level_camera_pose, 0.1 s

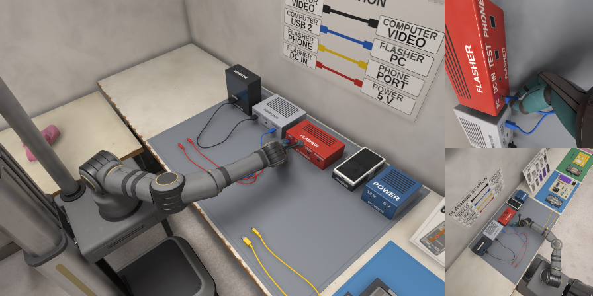R 141 762 764, 23 12 97, 7 99 -14, 0, tips 16 30 105, 13 47 106, 5 38 53. Base. Camera 796, -7 70 71, 99 11 0
R535690441523512597507599486000t500500500i500500500m500500500 B500500500

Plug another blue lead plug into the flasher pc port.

R536690441t499509498i501490497
